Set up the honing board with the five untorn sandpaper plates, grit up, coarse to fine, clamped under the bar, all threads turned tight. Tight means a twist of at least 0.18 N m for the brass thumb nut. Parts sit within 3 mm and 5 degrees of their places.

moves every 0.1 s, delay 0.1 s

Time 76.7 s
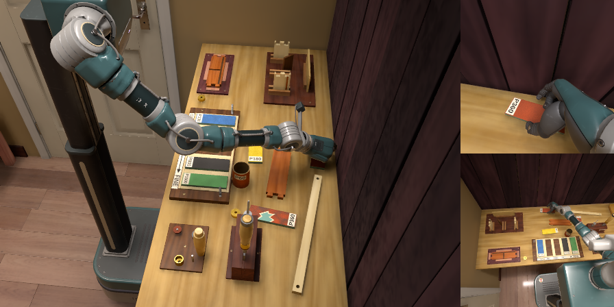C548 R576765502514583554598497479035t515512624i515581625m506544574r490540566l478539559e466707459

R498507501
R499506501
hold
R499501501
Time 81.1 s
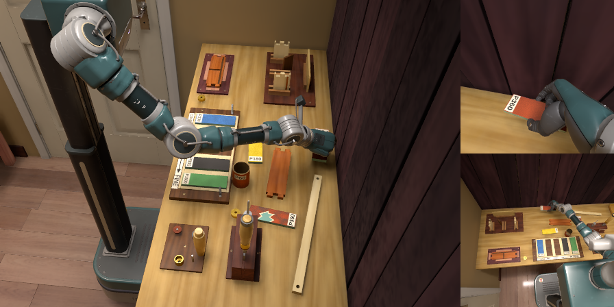C548 R575758502514583555598497480027t515518624i515575625m506545562r490542556l478542551e465708456

R495498501500498500500e501498495
R491496501500496500500e499499491
R483494501500492500500e495501485
R476493501500488500500e491503480
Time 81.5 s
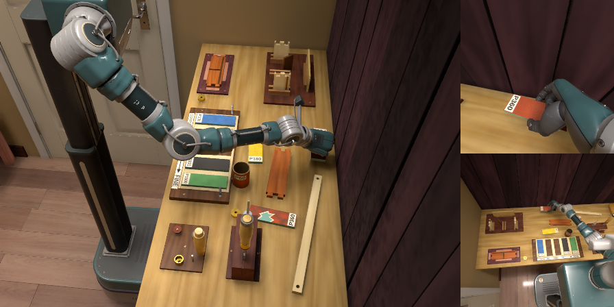C548 R573757502512583555599497484026t515518624i515575625m506545562r490542556l478542551e464708454

R469493501500484500500
R465493501500481500500
R463494502500480501500
R463495502500479501500
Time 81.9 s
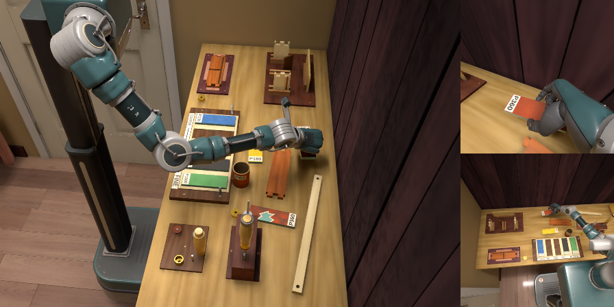C548 R560755502499583556600497506027t515518624i515575625m506545562r490542556l478542551e459710445

R463495502500479500500
R462497502500480500500
R462497502499480501500
R463497502499480501500
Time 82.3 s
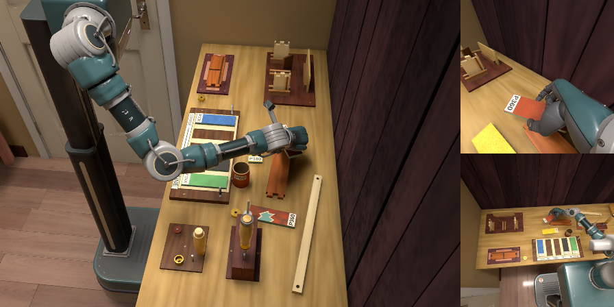C548 R543754503482584552593498537027t514518624i515575625m506545562r490542556l478542551e453710435

R464497502500480501500
R463498502500480501500
R463499502500479500500
R462499502500479500500
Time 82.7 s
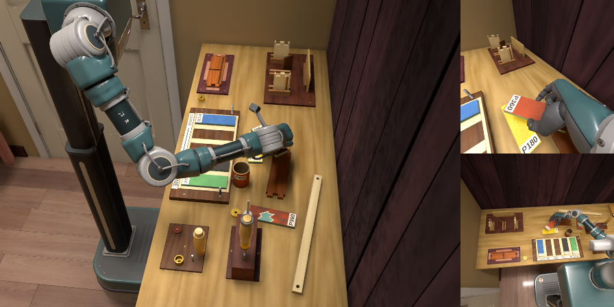C548 R528754503468584544579498561027t514518624i515575625m506545562r490542556l478542551e450710431

R463499503500480501500
R463499503499480501500
R463500503499480500500
R462501503499480500500
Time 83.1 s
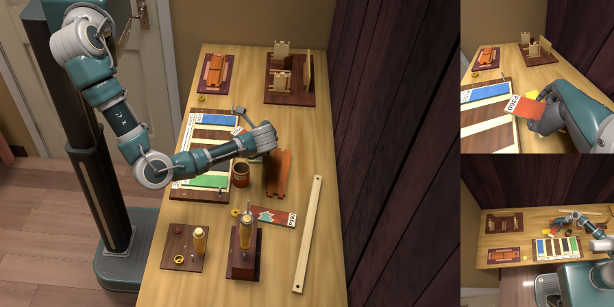C548 R515754503458584534562499579027t514518624i515575625m506545562r490542556l478542551e448710429

R462501503500480501500e498497494
R463501502500480501500
R464502503500481500500
R464503504499482500500
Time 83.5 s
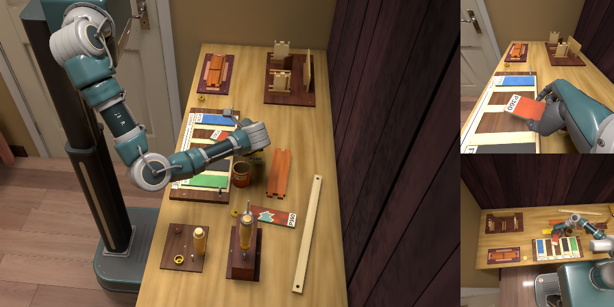C548 R500755503451584521538500592027t514518624i515575625m506545562r490542556l478542551e447709427

R467505503499483500500
R472506502499485501500
R478508502500488501500
R483510502500491500500
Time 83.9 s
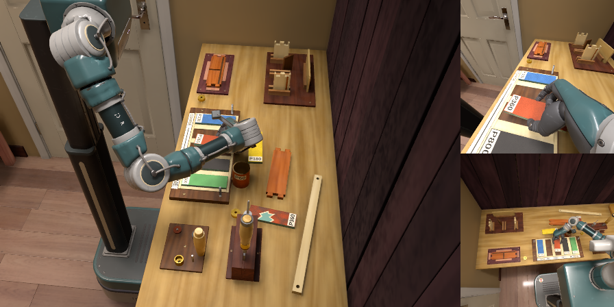C548 R487758503447585508516501599027t514518624i515575625m506545562r490542556l478542551e446710427

R489510502500495500500
R494508501
R498503501500499500500
hold
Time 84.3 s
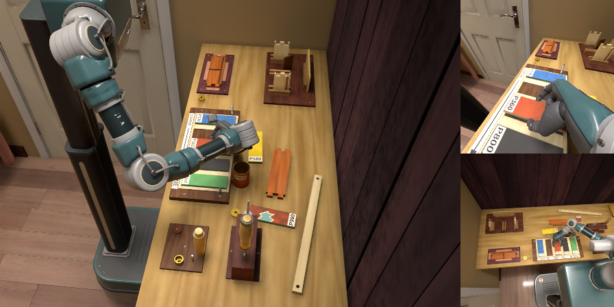C548 R483762503447585505510501599027t514518624i515575625m506545562r490542556l478542551e445711428

R500499502
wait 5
R500499500
hold
hold
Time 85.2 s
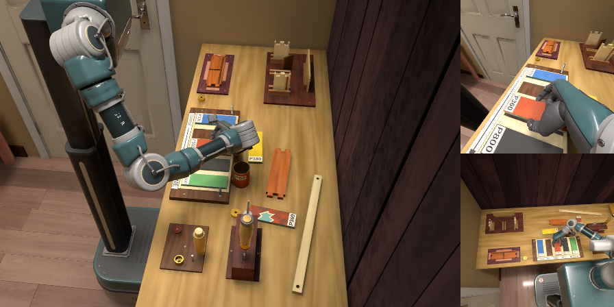C548 R484762503447585505509501600027t514518624i515575625m506545562r490542556l478542551e445711428

hold
R499500501
R498501500
hold
R498501500
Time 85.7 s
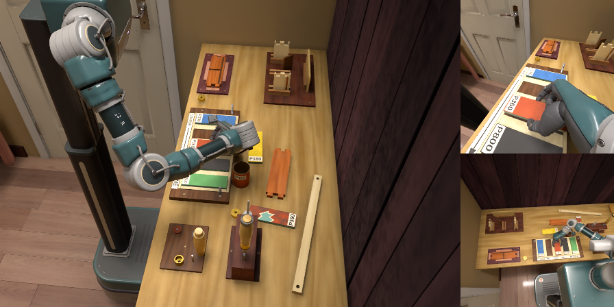C548 R484762503447585505509501600027t514518624i515575625m506545562r490542556l478542551e445711428

R499501500
R499502501
R499502501
R499503501
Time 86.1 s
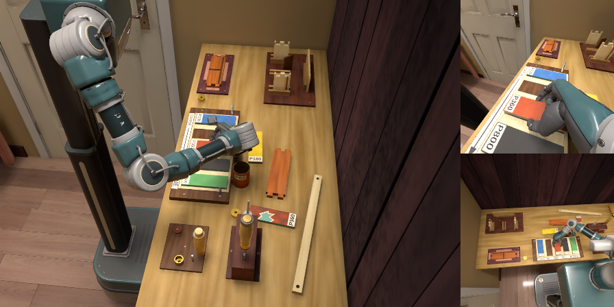C548 R483763503447585505509501600027t514518624i515575625m506545562r490542556l478542551e445711428

R499503501
R499502501
R499501501
hold
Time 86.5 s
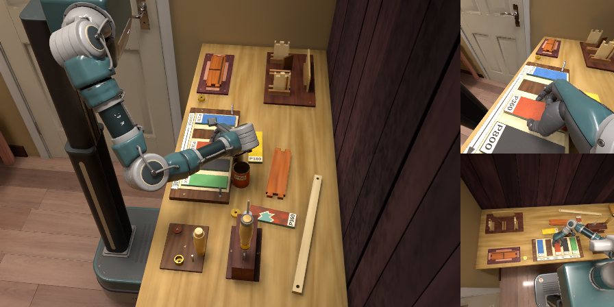C548 R483764503447585505509500600027t514518624i515575625m506545562r490542556l478542551e444711428

R499501501499501500500
hold
Rt503521496r500501499
hold
Rt502511498i501490498
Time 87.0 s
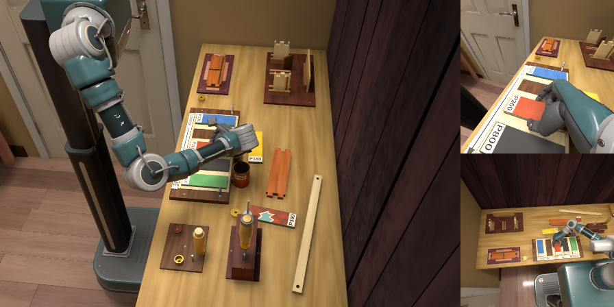C548 R483764503447585505510500599027t515518624i515574625m506545562r490543556l478542551e444711428

Rt499500500i500500501r500499500
Rt499499500i500501500
Rt500499500i500502500
Rt500499500i499503500
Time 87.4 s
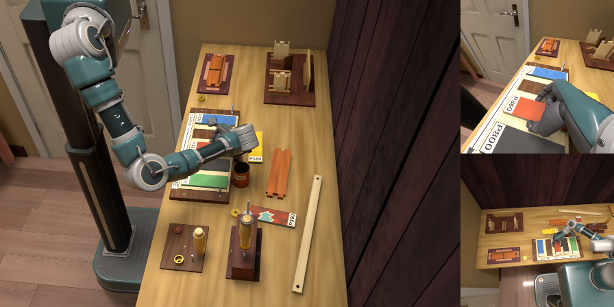C548 R483764503447585505510500599029t514515624i515575626m506545562r490542556l478542551e444711428

Rt500498500i499504500
Rt500497500i499506500
Rt500498500i499507500
hold
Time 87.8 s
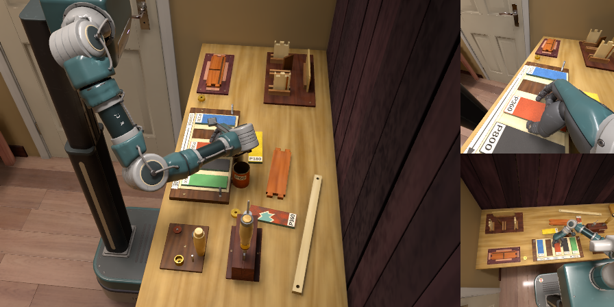C548 R483764503447585505510501599032t514513624i515577625m506545562r490542556l478542551e444711428

Ri500506500
hold
hold
hold
Ri499503500
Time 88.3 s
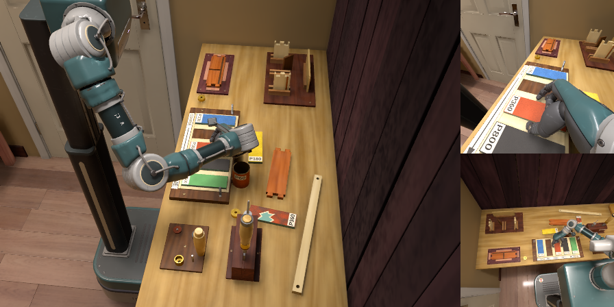C548 R483764503447585505510501599036t514512624i515582625m506545562r490542556l478542551e444711428

hold
R499499501i499502500
R499498501
R499496501
R499492501i500498500m500499504r500498502l501498502
R499487501t501501500m500499506r500499506l501498503
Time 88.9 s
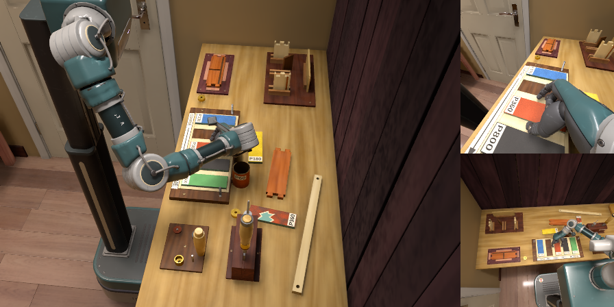C548 R483763503447585505510501599037t514512624i515583625m506545563r490542556l478542551e444711428

R499486501m500501507r500499505l500498505
R499489501i500499500m500500506l500499504
R499494501m500500505r500500502
Rm500499504r500500502l501500502
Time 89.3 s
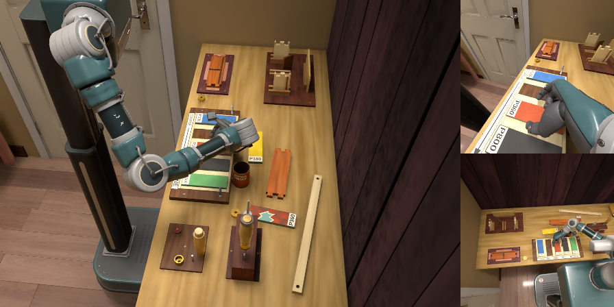C548 R483758503447585505510501599035t515513624i515581625m506544571r490540561l478539556e445710426

Rr500500502
Rr500500502l500500502
Rr500500502
R499500501500499499500t500497500i500503500r500500502
R500499501500498498500t500491500i500508500
R502498502500496497500t500487500i500512500
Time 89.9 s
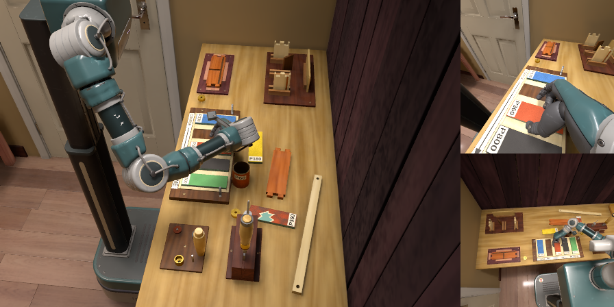C548 R483758503447585504510501599035t515513624i515582625m506543574r490540565l478539559e445710426

R505498503500493496500t500490500
R507498504500490493500
R509498504500487491500
R510497504500484489500
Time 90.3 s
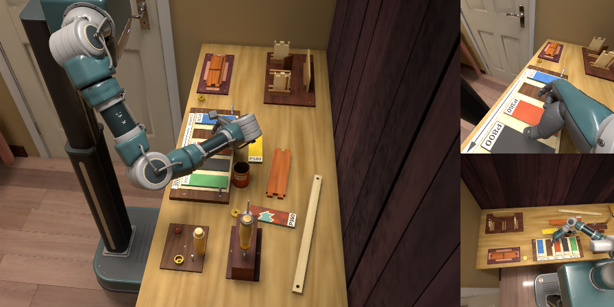C548 R485758503452588500501501600053t515500624i515593625m506543574r490540566l478539559e448709428

R510497503501483489500
R510497504502483489500
R510499503503483489500
R511499503503483489500
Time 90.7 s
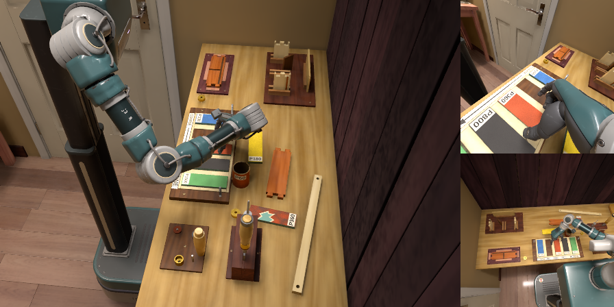C548 R490757504467594492479501598053t515500624i515593625m506543574r490540566l478539559e453707431

R511498503504484490500
R510498503504484490500
R510499502505484490500
R511499502505483490500
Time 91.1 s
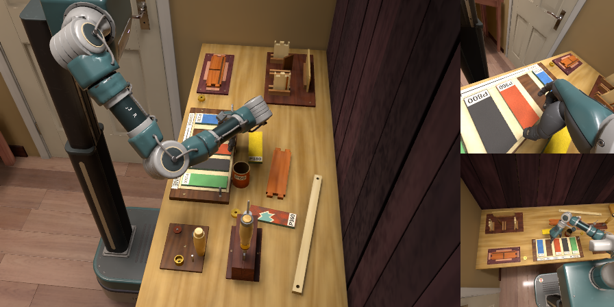C548 R496757505483598491457501590053t515500624i515593625m506543574r490540566l478539559e458706433

R511499503506483491500
R511499503507483491500
R511500502507484491500
R511500501508484492500
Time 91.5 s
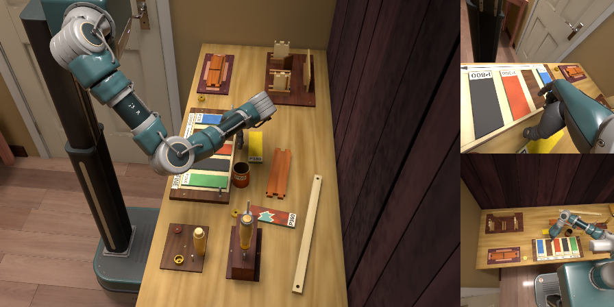C548 R502756506499600499435501576053t515500624i515593625m506543574r490540566l478539559e461704436

R511500501508483493500
R511500501508483493500
R511500502509483493500
R512501501509484494500
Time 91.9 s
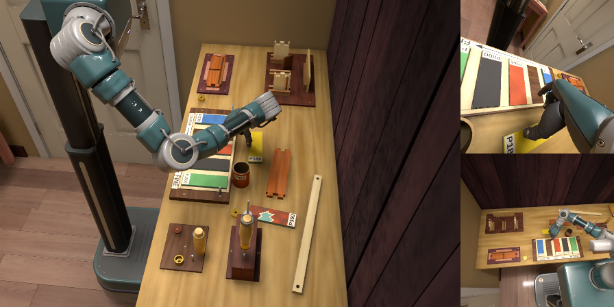C548 R506757506508599509421501561053t515500624i515593625m506543574r490540566l478539559e463703437

R513501501510484494500
R513501501510484495500
R512502501510483496500
R512503501510483496500
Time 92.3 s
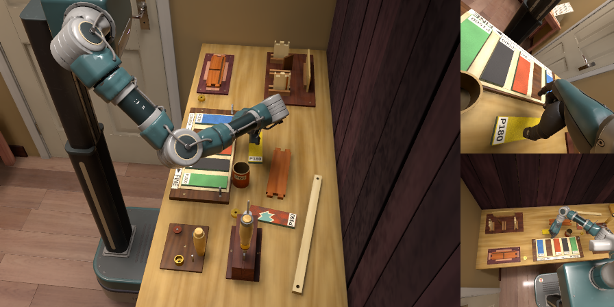C548 R512757507512596525409500541053t515500624i515593625m506543574r490540566l478539559e466701440

R513504501510484496500
R512504501510484497500
R511505501509486498500
R509507502508488499500
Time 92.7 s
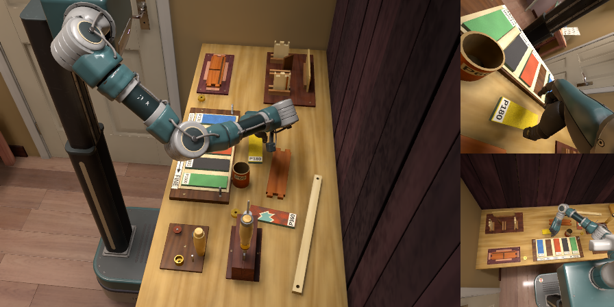C548 R517758507508591540402501519053t515500624i515593625m506543574r490540566l478539559e470699445

R508509502507490499500
R506510501505492499500
R503509500503495500500
R501507501
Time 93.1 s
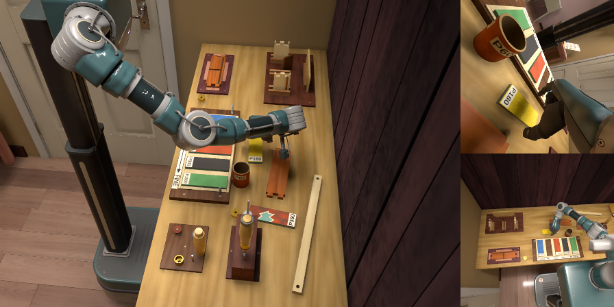C548 R521762508503586550400500505053t515500624i515593625m506543574r490540566l478539559e474697452

R500504501
hold
hold
hold
R498503501t500505500i500495500
